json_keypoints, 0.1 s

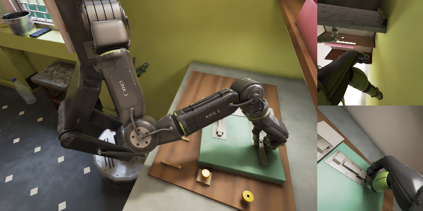R 405 -566 857, -7 -11 -99, 79 -61 2, 10, tips 15 35 125, 24 60 126, 6 60 126, -10 43 56, -22 42 51. L 227 188 798, 62 28 73, -45 89 3, 96, tips 15 12 123, 21 -106 124, 4 -106 125, -13 -107 122, -28 -104 102. Base. Camera -2 -711 1344, 24 65 -72, 92 -38 -3
{"right": {"points": [412.5, -552.0, 975.9, 392.7, -556.4, 856.7, 416.6, -574.9, 857.2], "thumb": [14.6, 34.6, 124.8], "index": [23.8, 59.6, 125.7], "middle": [6.5, 60.1, 125.7], "ring": [-10.2, 42.7, 55.8], "little": [-21.9, 42.0, 51.0]}, "left": {"points": [152.9, 153.8, 710.0, 201.3, 239.7, 799.7, 253.4, 136.1, 795.7], "thumb": [15.0, 12.1, 123.1], "index": [21.1, -105.7, 124.2], "middle": [4.0, -106.3, 125.3], "ring": [-12.5, -106.9, 121.6], "little": [-28.1, -104.4, 102.2]}, "base": [0.0, 0.0, 0.000]}

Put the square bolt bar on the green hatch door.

{"right": {"points": [410.2, -554.9, 976.2, 388.0, -557.6, 856.9, 416.6, -579.6, 857.5], "thumb": [14.6, 31.2, 124.7], "index": [23.2, 63.6, 125.7], "middle": [6.5, 64.2, 125.7], "ring": [-10.4, 43.0, 55.3], "little": [-21.4, 41.5, 51.4]}, "left": {"points": [152.9, 153.8, 710.0, 201.4, 239.7, 799.6, 253.5, 136.1, 795.7]}}
